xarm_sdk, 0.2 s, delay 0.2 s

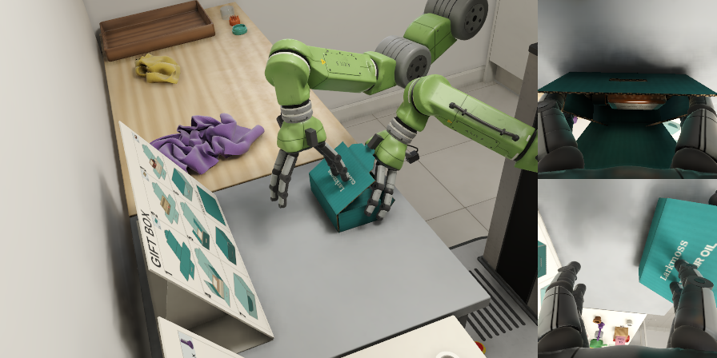R 546 -9 104, 0 24 -97, -98 -17 -4, 126, tips 19 -74 147, 18 74 147, -18 74 147, -18 -74 147. L 433 -30 30, 64 -1 -77, 1 100 0, 126, tips 18 84 141, 18 -85 140, -18 -84 140, -18 85 140. Base. Camera 797 732 769, -17 -76 -63, -94 31 -12
right.set_servo_cartesian([546.4, -9.4, 103.7, -177.6, 13.4, -79.7])
right.set_gripper_position(850)
right.move_thumb(18.9, -73.6, 147.0)
right.move_index(18.4, 74.0, 146.6)
right.move_middle(-18.4, 73.8, 146.8)
right.move_ring(-18.4, -74.1, 146.8)
left.set_servo_cartesian([433.0, -30.3, 29.8, -179.9, 39.7, 179.6])
left.set_gripper_position(850)
left.move_thumb(17.8, 84.4, 140.5)
left.move_index(18.4, -84.7, 139.9)
left.move_middle(-18.4, -84.1, 140.4)
left.move_ring(-18.4, 84.7, 139.9)
base.move(0.0, 0.0, 0.0)

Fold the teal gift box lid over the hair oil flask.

right.set_servo_cartesian([544.6, -9.3, 101.0, -177.5, 13.5, -79.8])
right.set_gripper_position(847)
right.move_index(18.4, 76.3, 145.8)
right.move_middle(-18.4, 74.5, 146.8)
right.move_ring(-18.4, -74.0, 146.9)
left.set_servo_cartesian([433.4, -30.4, 29.6, -180.0, 39.7, 179.6])
left.move_thumb(18.9, 84.4, 140.5)
left.move_index(18.4, -83.7, 141.9)
left.move_middle(-18.4, -85.3, 140.3)
left.move_ring(-18.4, 85.4, 139.5)
base.move(0.0, 0.1, 0.0)
